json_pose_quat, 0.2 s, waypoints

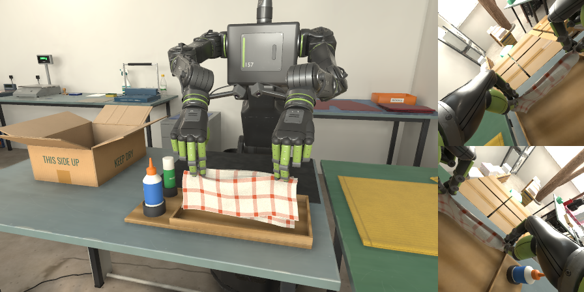R 729 -67 134, 8 0 -100, 98 17 8, 2, tips 15 34 125, 25 49 125, 6 52 126, -10 42 56, -22 42 51. L 730 116 140, 9 -1 -100, -98 16 -9, 0, tips 15 -33 125, 24 -47 125, 6 -49 125, -10 -43 56, -22 -42 51. Base. Camera 1274 119 373, -92 -23 -31, -24 97 -1
{"right": {"position": [0.729, -0.067, 0.134], "rotation": [0.030, 0.644, 0.764, 0.025], "gripper": 0.002, "thumb": [0.015, 0.034, 0.125], "index": [0.025, 0.049, 0.125], "middle": [0.006, 0.052, 0.126], "ring": [-0.010, 0.042, 0.056], "little": [-0.022, 0.042, 0.051]}, "left": {"position": [0.730, 0.116, 0.140], "rotation": [0.032, -0.646, 0.762, -0.031], "gripper": 0.000, "thumb": [0.015, -0.033, 0.125], "index": [0.024, -0.047, 0.125], "middle": [0.006, -0.049, 0.125], "ring": [-0.010, -0.043, 0.056], "little": [-0.022, -0.042, 0.051]}, "base": [0.000, 0.000, 0.000]}

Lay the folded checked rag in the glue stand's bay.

{"right": {"position": [0.731, -0.067, 0.110], "rotation": [0.052, 0.643, 0.763, 0.040], "gripper": 0.000, "thumb": [0.017, 0.051, 0.120], "index": [0.022, 0.041, 0.123], "middle": [0.006, 0.044, 0.121], "little": [-0.021, 0.042, 0.051]}, "left": {"position": [0.733, 0.116, 0.117], "rotation": [0.052, -0.648, 0.758, -0.051], "thumb": [0.017, -0.051, 0.119], "index": [0.021, -0.041, 0.122], "middle": [0.005, -0.043, 0.122], "little": [-0.021, -0.042, 0.051]}}
